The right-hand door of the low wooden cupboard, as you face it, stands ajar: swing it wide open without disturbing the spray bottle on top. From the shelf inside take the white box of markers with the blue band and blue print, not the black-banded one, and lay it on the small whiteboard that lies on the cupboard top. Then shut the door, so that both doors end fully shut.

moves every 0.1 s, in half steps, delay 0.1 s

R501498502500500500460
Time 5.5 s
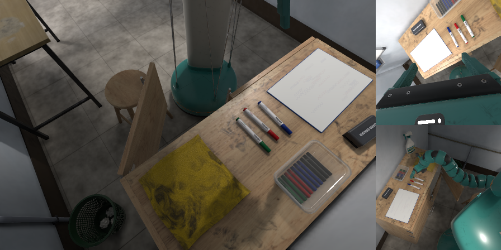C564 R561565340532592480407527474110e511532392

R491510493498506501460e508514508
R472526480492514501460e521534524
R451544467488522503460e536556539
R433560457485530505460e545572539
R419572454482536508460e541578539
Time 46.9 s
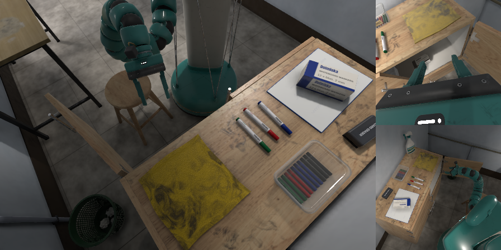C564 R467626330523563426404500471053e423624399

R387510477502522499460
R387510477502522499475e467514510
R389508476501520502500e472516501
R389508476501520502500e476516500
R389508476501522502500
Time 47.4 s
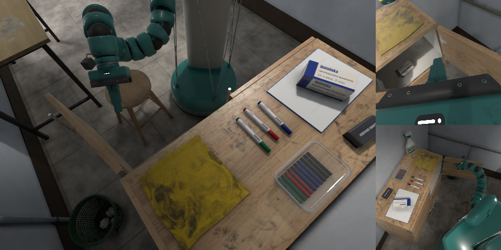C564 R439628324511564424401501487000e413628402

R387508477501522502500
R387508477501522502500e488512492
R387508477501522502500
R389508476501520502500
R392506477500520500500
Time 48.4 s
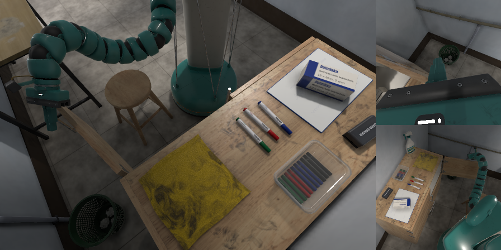C564 R383633311486567427402502521000e410628395

hold
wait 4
R503496501
hold
R503496501
hold
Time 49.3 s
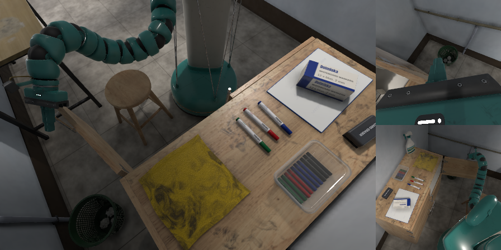C564 R383633311484566427402500522000e410628394

hold
R503522503
R507546506498500501500
R508558509
R513554516e480550530
R525530526e478536534
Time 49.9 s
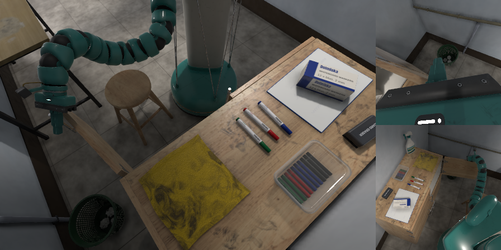C564 R384641312484566426402500522000e409635398

R536510537e474528535
R544498546500498500500e476514541
R549498553500496500500
R561498554502494499500
R567496554502492499500
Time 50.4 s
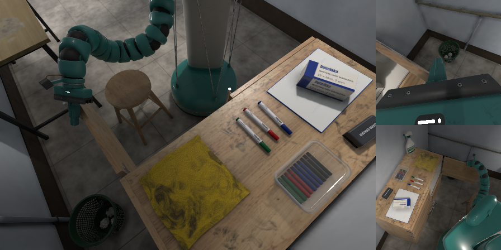C564 R393645322483565426402499521000e403641409

R574496551499490498500
R580498548499488498500e488492538
R584498542502488499500e497486528
R586498537502488499500e501480523
R590498531502486499500e506476519
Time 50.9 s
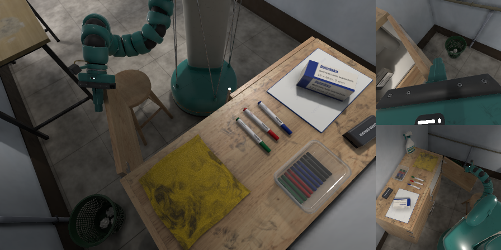C564 R414645335490565424401499513000e400639419

R590498526501484497500
R593498518501484497500
R594498511501484497500e521486484
R596496506500482500500e525486483
R597496502500480500500e529486481
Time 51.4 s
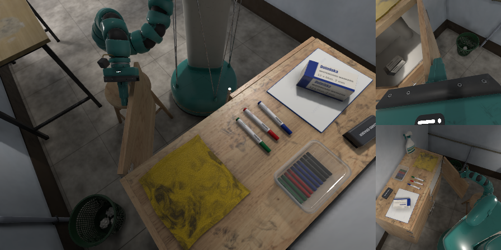C564 R438645341500565424400500500000e404634420

R597496497500480500500e534496468
R597496493500480500500e541502458
R594496485500480500500
R593496479500480500500
R590496472499482498500
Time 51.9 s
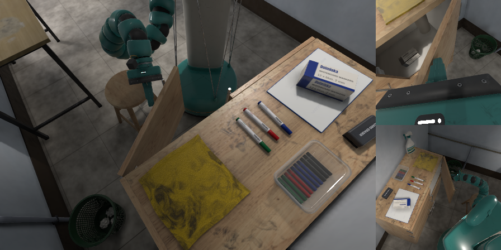C564 R463645338513566426402500482000e414633411

R586498467497484499500e561520450
R578502464493488499500
R569504463491490500500
R557506465491492500500e543530475
R545508467493494499500e540536476
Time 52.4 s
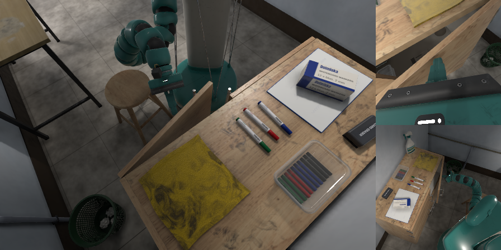C564 R483646329524563426405500470000e429637401

R535506474493496499500e534534477
R527502477493496499500e528526484
R522502480
R519504483496498500500
R511500491
